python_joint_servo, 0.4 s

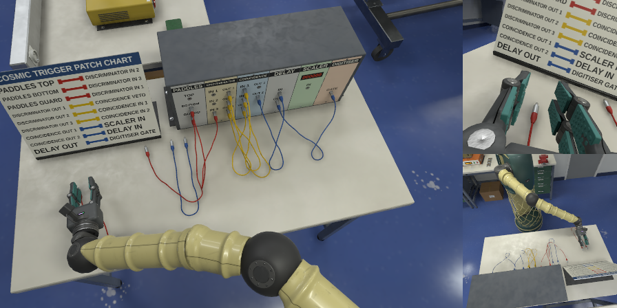R joints 92 -1 52 53 36 62 111, 1113 28 77, 87 -35 -35, -37 -93 0, 40. Torso joints 680. Camera 594 -68 989, 31 -31 -90, -67 -74 2
arm.servo_j([1.611, -0.018, 0.912, 0.924, 0.635, 1.080, 1.945])
arm.gripper.move(0.040)
torso.move(0.680)

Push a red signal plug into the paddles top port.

arm.servo_j([1.549, -0.117, 0.918, 0.771, 0.642, 1.054, 1.909])
